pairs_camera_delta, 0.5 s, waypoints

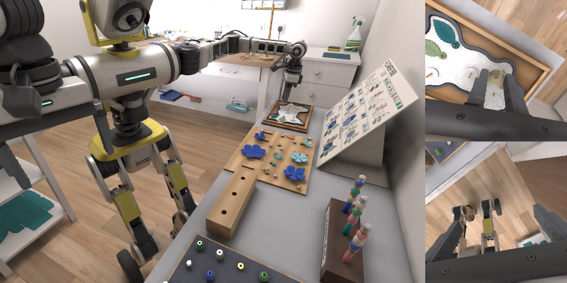R -226 32 349, 0 83 55, -73 38 -57, 110. L 330 -197 1004, -7 82 56, 19 -54 82, 25. Base. Camera 457, 0 -83 -56

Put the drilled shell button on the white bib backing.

R: position x=+0 y=+0 z=+0 | L: position x=+5 y=+11 z=+24 rotation rx=-0.2 ry=-0.1 rz=-1.6 grip=-7
